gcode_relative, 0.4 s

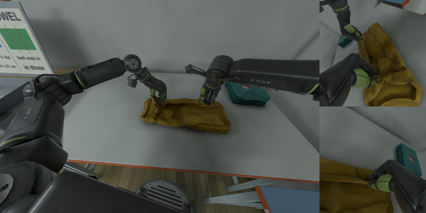R 531 -79 79, -17 3 -98, 96 -21 -17, 0, tips 14 43 125, 22 53 126, 4 53 126, -13 47 122, -27 49 109. L 479 135 70, 0 -1 -100, -23 97 -1, 0, tips 15 -40 125, 21 -52 126, 5 -51 126, -12 -47 121, -28 -49 109. Base. Camera 99 22 459, 65 18 -73, 27 -96 0

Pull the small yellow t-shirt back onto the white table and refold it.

T1 G91 G1 X-1.0 Y-0.6 Z-4.2 A-1.1 B-4.7 C0.1 S0.0
T2 G91 G1 X-4.1 Y0.1 Z-8.6 A0.0 B-0.4 C-1.5 S0.0
